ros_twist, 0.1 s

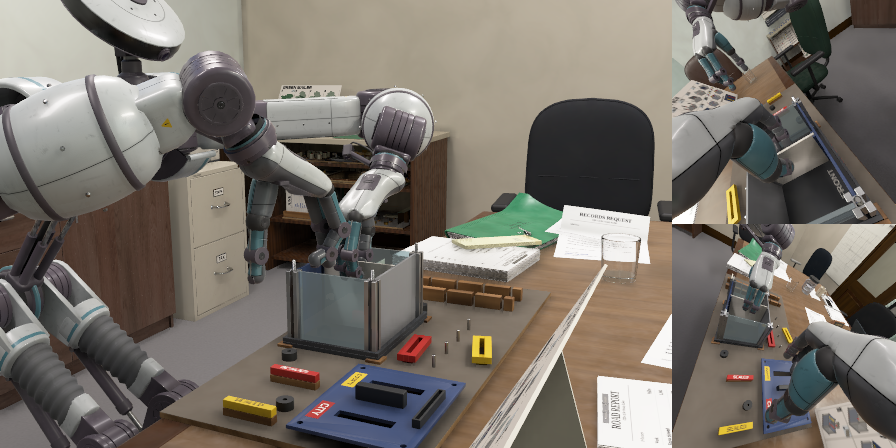R 701 -315 965, -1 0 -100, 47 88 -1, 77, tips 21 2 155, 27 117 157, 7 83 144. L 656 -20 876, -1 -4 -100, 2 100 -4, 18, tips 21 -39 154, 34 -78 154, 9 -77 154. Base. Camera 1177 -1154 1223, -43 88 -21, 90 44 -1

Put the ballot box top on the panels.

right_twist: {linear: {x: 0.000, y: 0.000, z: 0.000}, angular: {x: 0.00, y: 0.00, z: 0.00}}
right_gripper: {position: 0.119}
right_thumb: {thumb_x: 0.000, thumb_y: 0.000, thumb_z: 0.000}
right_index: {index_x: 0.017, index_y: 0.025, index_z: -0.012}
right_middle: {middle_x: 0.001, middle_y: -0.047, middle_z: -0.008}
left_twist: {linear: {x: 0.000, y: 0.000, z: 0.000}, angular: {x: 0.00, y: 0.00, z: 0.00}}
left_gripper: {position: 0.019}
left_thumb: {thumb_x: 0.000, thumb_y: 0.000, thumb_z: 0.000}
left_index: {index_x: 0.000, index_y: 0.000, index_z: 0.000}
left_middle: {middle_x: 0.000, middle_y: 0.000, middle_z: 0.000}
cmd_vel: {linear: {x: 0.000, y: 0.000}, angular: {z: 0.00}}
